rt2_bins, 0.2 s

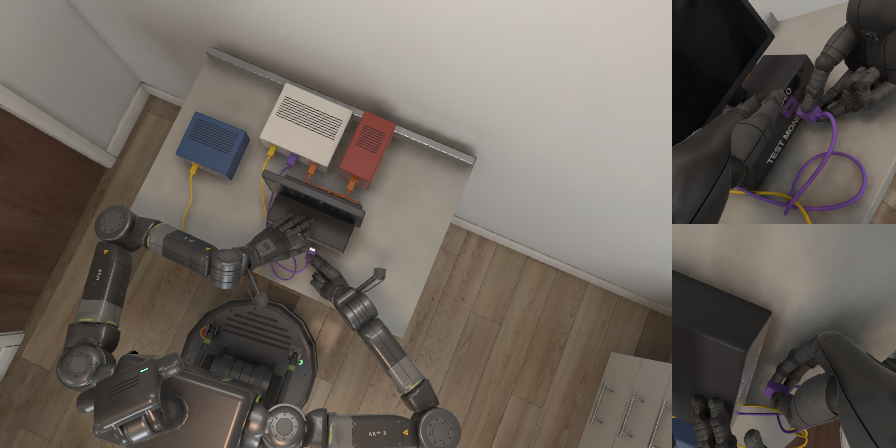R 427 -161 45, 44 88 -16, -3 -17 -99, 5, tips 15 37 123, 23 57 125, 6 57 124, -10 43 56, -22 41 51. L 422 -78 48, 6 -4 -100, -80 59 -7, 32, tips 55 -104 74, 27 -144 96, 4 -157 98, -18 -146 96, -40 -123 85. Base. Camera 343 -252 1363, 14 4 -99, 29 -96 0

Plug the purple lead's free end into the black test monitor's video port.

0 127 128 128 128 128 128 255 128 128 128 128 128 128 128 128 128 128 128 128 128 128 128 127 128 119 128 128 128 205 128 128 128 128 128 128 128 128 128 128 128 128 128 128 128 128 128 128
